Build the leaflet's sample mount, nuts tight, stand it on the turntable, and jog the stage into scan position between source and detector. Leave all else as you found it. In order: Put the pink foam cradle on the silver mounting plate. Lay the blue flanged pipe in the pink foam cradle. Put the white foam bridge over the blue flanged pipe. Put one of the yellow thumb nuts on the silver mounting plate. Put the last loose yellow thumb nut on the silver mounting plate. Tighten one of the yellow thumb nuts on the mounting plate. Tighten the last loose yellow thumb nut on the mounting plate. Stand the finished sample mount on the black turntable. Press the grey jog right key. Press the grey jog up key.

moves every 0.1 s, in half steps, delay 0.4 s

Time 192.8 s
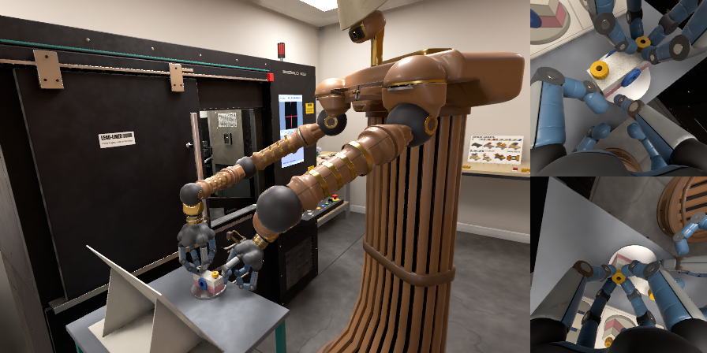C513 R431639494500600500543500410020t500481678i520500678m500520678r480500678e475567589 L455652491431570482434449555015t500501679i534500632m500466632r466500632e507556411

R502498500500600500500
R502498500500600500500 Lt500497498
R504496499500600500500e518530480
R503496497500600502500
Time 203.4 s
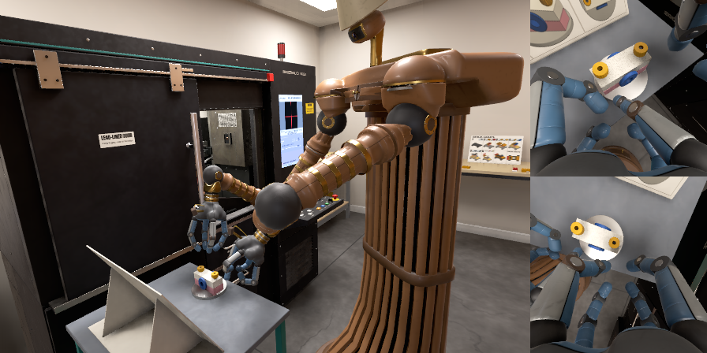C513 R437629516485593468459524588046t500467678i533500679m500533679r467500679e522613592 L459646492432571482434450555014t500500679i534500632m500466632r466500632e507554410

R521518569472508512500 L510480488540472506500
R518516555477506509500 L505484485551466507500
R515512540485504507500 L505488485559460506500
R509506523493502504500 L502486483560456501500
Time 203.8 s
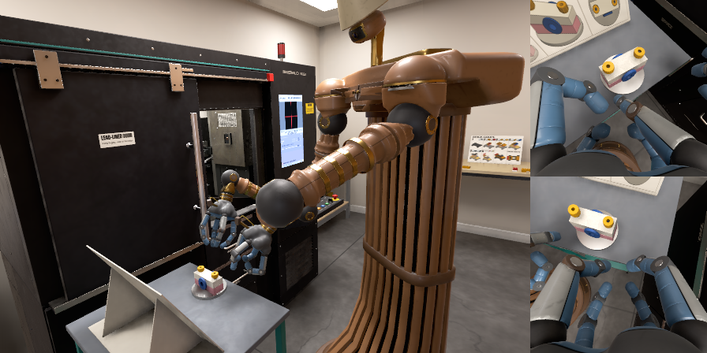C513 R441632533474580447460541582046t500467678i533500679m500533679r467500679e551624584 L465637491432572484431444545014t500500679i534500632m500466632r466500632e509553404

R504502507496500501500 L502486481559456497500
R501500504 L500484480558454494500
L500484480555454490500e590568472
L500484480552452487500
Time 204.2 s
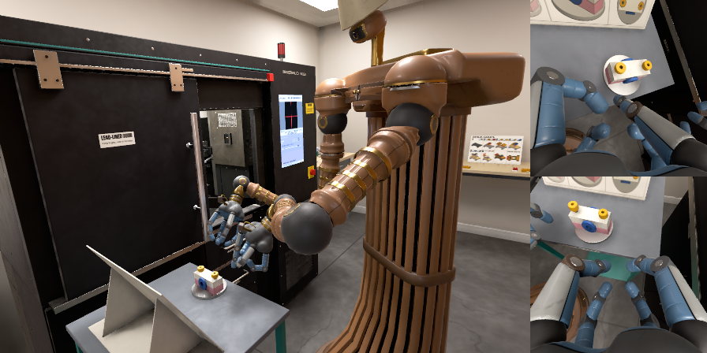C513 R444634541467571437460550577046t500467678i533500679m500533679r467500679e562627574 L466634488433574495426433497014t500500679i534500632m500466632r466500632e525565390

L500484480550448485500
L500484480548446484500
L500484480543444480500
L498484480538442479500
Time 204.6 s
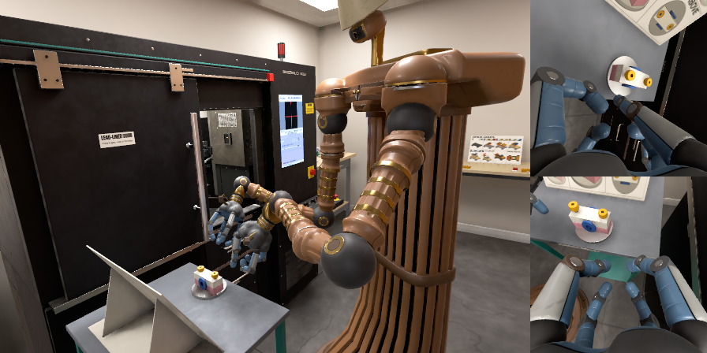C513 R444634542467570437460550577046t500467678i533500679m500533679r467500679e562626574 L465631484440580505432452444014t500500679i534500632m500466632r466500632e544580384

L498484482537440480500
L498484482534438478500
L500484482530438477500
L500484482524436478500
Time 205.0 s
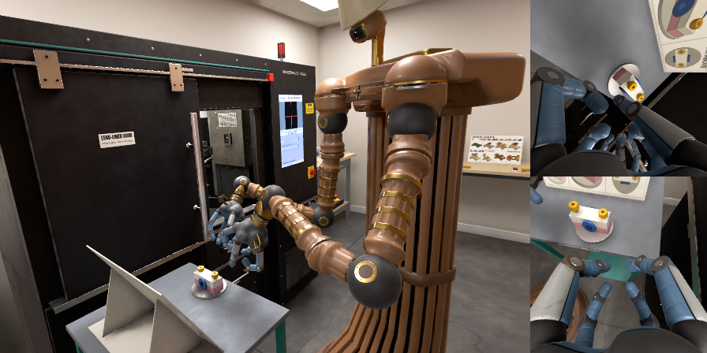C513 R444634542467570437460550577046t500467678i533500679m500533679r467500679e562626574 L465627479451586509465490407014t500500679i534500632m500466632r466500632e556594389

L498484482520432481500
L499484484517430482500
L501484484515430484500
L500484482512428487500
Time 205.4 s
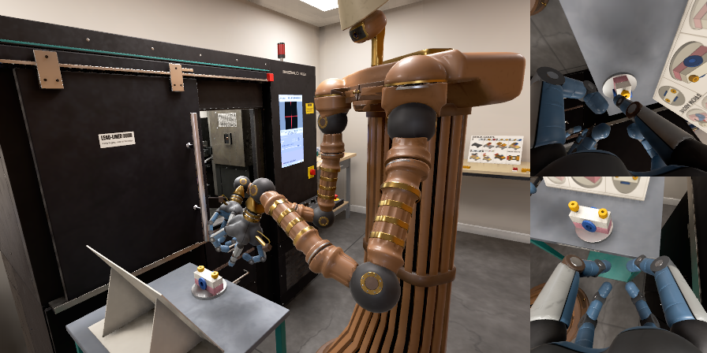C513 R444634542467571437460550577046t500467678i533500679m500533679r467500679e562626574 L465624475461592508507512401014t500500679i534500632m500466632r466500632e558603401

L498484482508430490500e468498530
L499486486505434493500e456470487
L499486484503438495500e448444450
L501488485502448498500e454442447
